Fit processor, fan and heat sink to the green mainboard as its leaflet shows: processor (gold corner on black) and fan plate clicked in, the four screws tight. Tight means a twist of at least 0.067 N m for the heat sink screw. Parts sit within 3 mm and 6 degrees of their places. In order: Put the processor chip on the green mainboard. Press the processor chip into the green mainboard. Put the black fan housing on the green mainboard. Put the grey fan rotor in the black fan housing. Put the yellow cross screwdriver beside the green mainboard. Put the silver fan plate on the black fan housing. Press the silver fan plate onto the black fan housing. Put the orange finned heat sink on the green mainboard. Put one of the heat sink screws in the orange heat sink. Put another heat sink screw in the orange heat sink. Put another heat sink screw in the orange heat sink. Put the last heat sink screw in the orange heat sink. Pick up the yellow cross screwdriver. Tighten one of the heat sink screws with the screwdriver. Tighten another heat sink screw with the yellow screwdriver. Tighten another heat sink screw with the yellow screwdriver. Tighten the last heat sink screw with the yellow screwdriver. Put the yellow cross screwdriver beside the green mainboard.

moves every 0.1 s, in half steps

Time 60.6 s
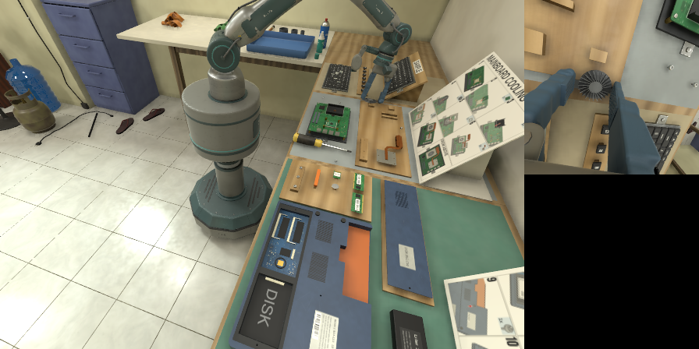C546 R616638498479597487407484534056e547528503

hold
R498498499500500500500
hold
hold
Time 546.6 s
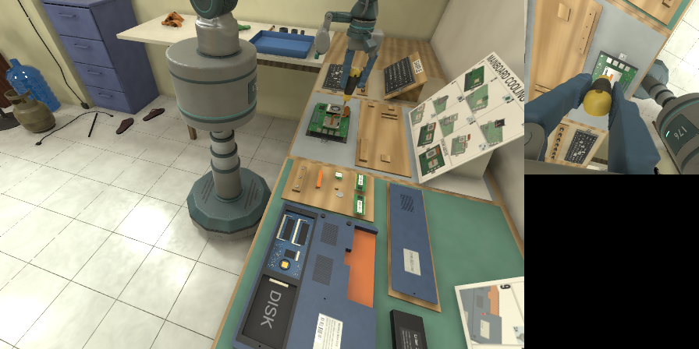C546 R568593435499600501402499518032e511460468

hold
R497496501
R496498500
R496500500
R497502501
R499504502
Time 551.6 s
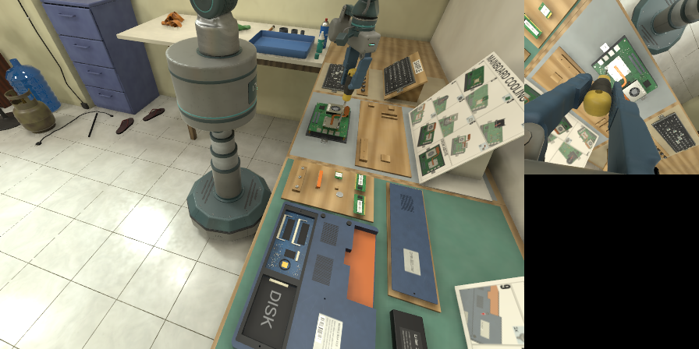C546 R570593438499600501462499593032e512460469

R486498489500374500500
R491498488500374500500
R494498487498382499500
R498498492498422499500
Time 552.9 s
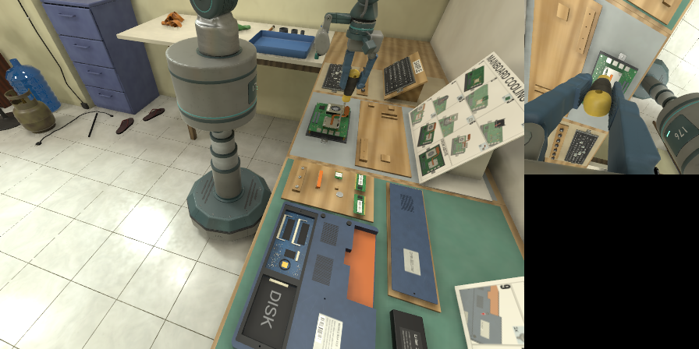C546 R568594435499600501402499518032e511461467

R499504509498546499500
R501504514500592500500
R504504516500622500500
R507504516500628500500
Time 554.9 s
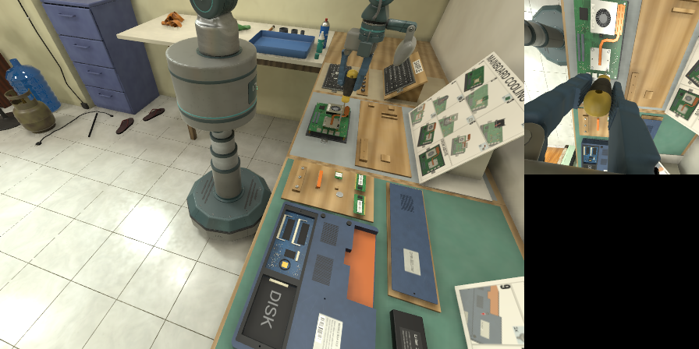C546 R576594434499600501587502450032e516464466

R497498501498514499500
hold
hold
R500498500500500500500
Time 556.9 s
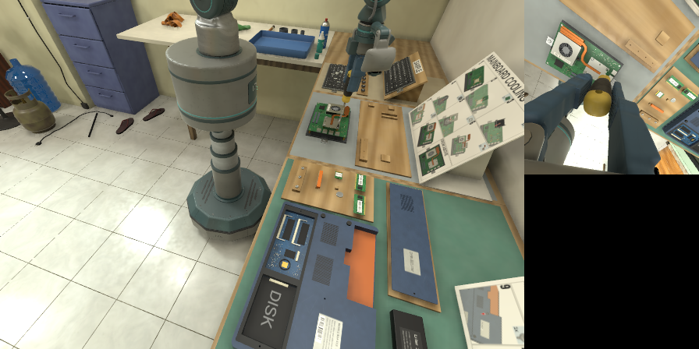C546 R573594431500600501494501400032e514463465

R492498502499550502500
R492498502499536502500
R495498501499526502500
hold
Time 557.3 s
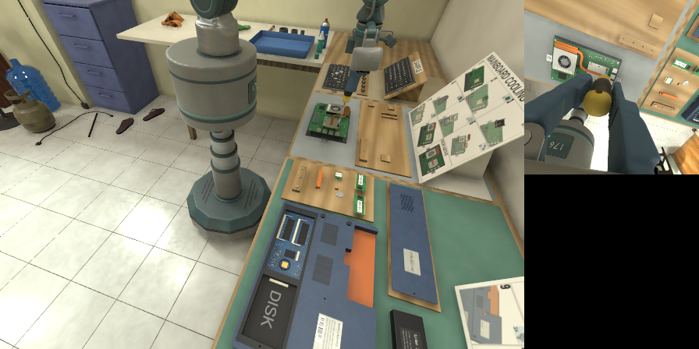C546 R572594431500600501472500404032e514463465

R496498502499506502500
hold
hold
R493478489509498496500
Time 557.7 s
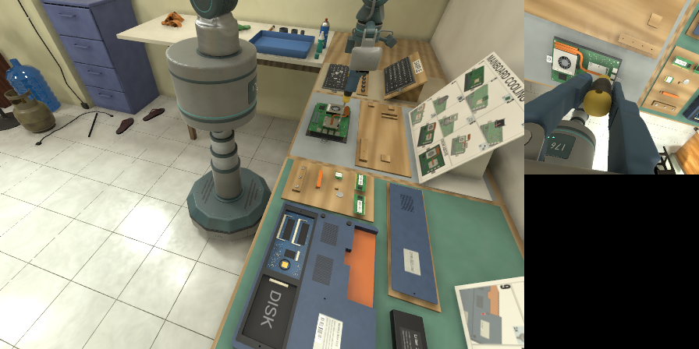C546 R572594431500600501472501404032e514463465

R485458475521494492500
R473444451536488480500
R461458437547482468500
R447478421552484452500
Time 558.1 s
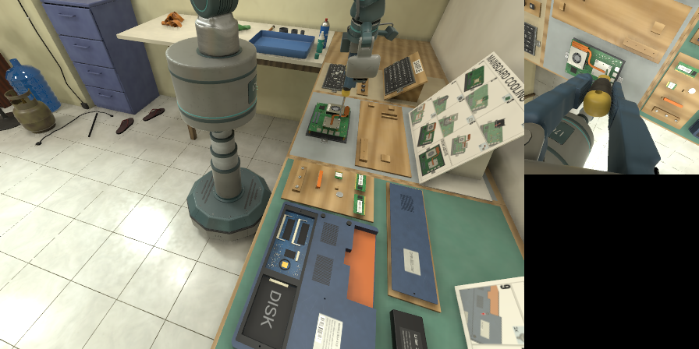C546 R566586421514595527483530406032e506462457

R438494413552490438500
R425522412546500425500
R416550419538510413500
R412578437529526405500
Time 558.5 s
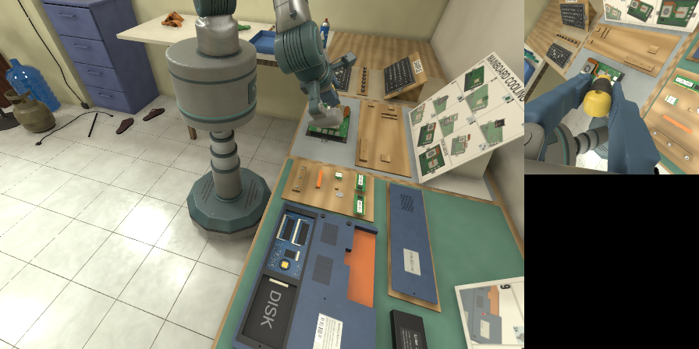C546 R552592404558563552507559420032e493474430

R414592460519540404500
R424602494506554410500
R438602521495564420500
R459598552483572439500
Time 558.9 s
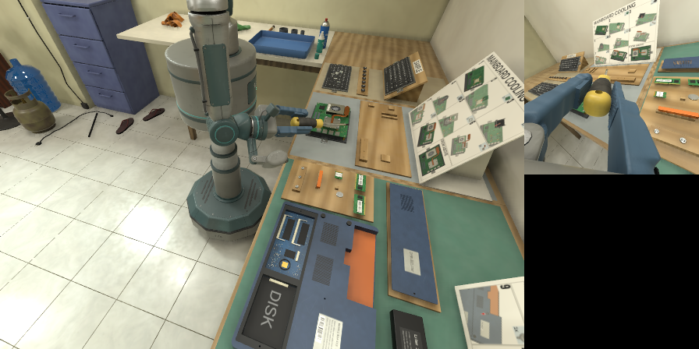C546 R538612402597513522511554417032e475505404

R477588573473574460500
R497568582456566487500
R510548576441556509500
R522538553435536519500
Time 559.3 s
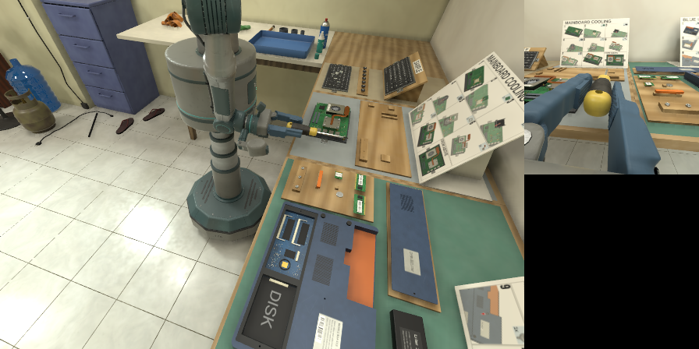C546 R537625417597506475475524406032e478532396

R526536527439518519500
R525534506461506511500
R519526500
R512516500
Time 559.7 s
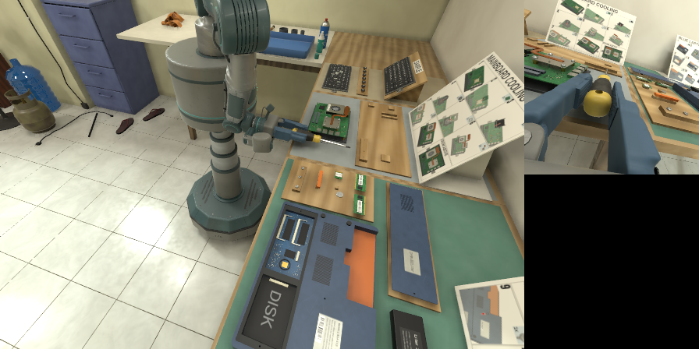C546 R542631418595506469469500405032e491542399

hold
hold
hold
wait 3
R502504501501498498500
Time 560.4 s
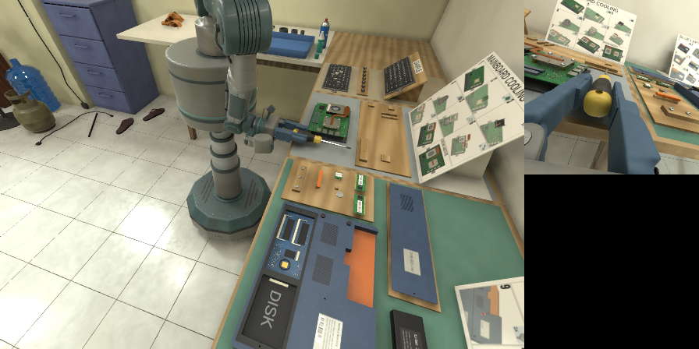C546 R542632418595506469469500405032e492543399

R503512499
R503514499
R502510501
R499504502
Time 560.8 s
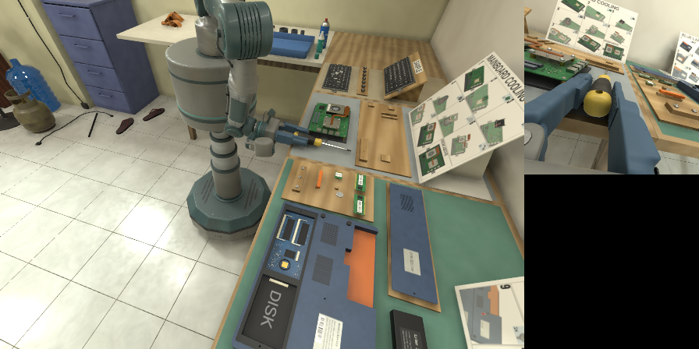C546 R543635417595506470470501405032e493545399

hold
hold
hold
R499496502500500500514
hold
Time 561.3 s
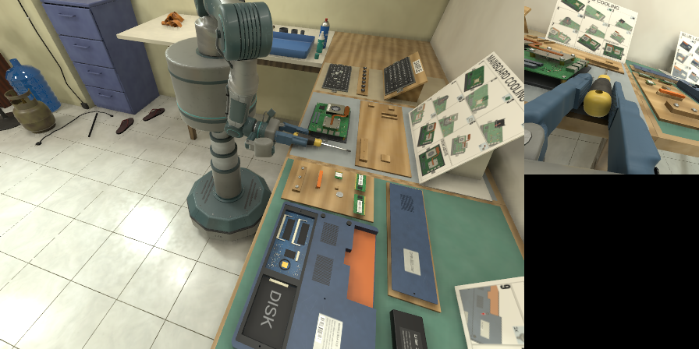C546 R543635417595506470470501405032e493545399

hold
hold
hold
hold
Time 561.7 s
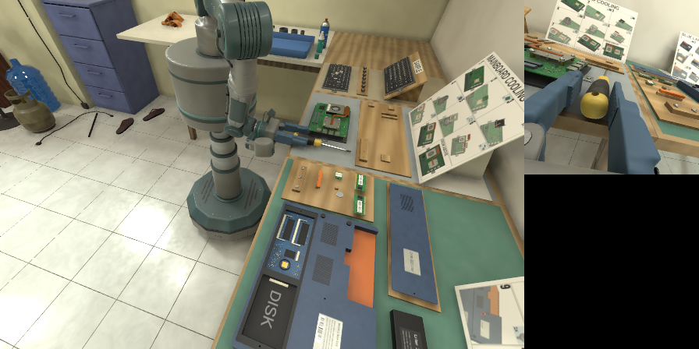C546 R543635417595506470470501405046e493545399

hold
hold
R496492500
R495484497
R489462498
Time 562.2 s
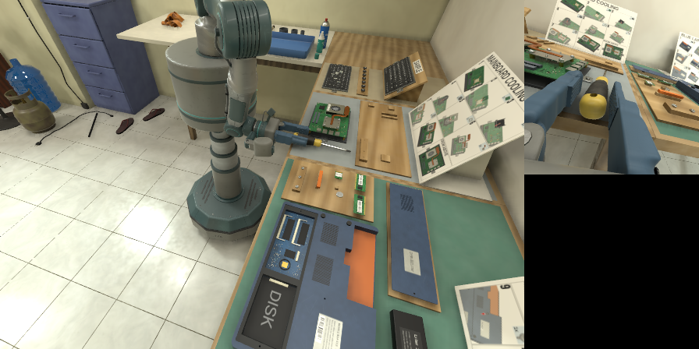C546 R543634417595506470470501405046e492544399

R484444504
R477426507
R474422508
R477424507
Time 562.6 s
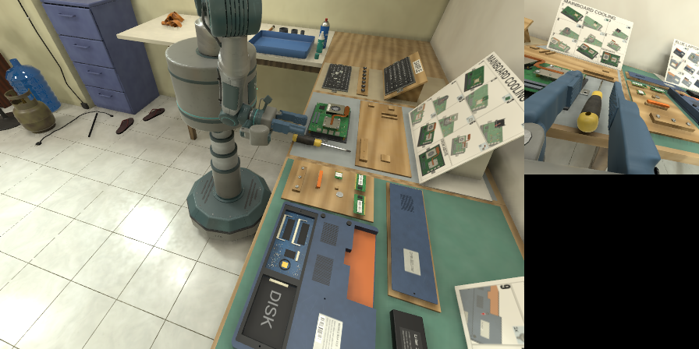C546 R539621417595507470470501405046e486531398

R480432506
R485446505
R490462505
R495480504
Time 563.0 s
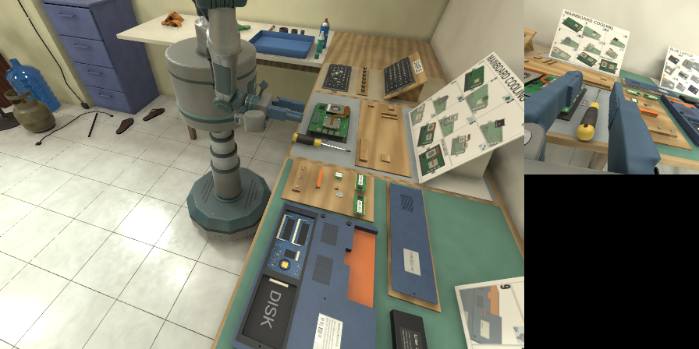C546 R536610418595507470470501405046e481520399

hold
hold
hold
hold
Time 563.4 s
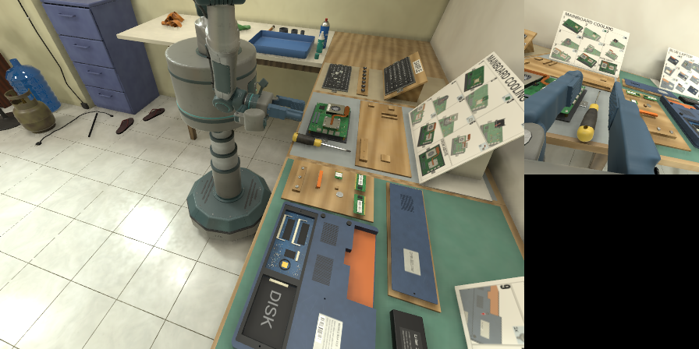C546 R536610418595506470470501405046e481520399

hold
hold
hold
hold
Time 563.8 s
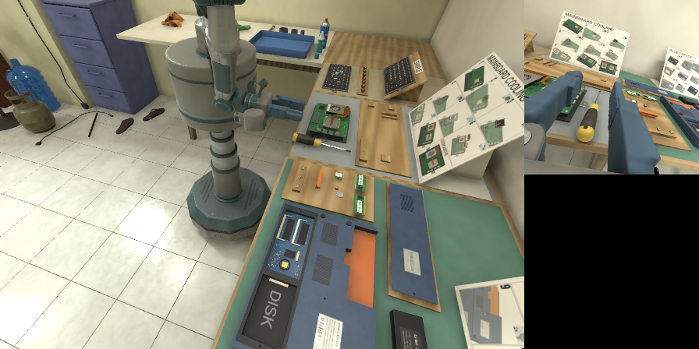C546 R536609418595506470470501405046e481520399

done
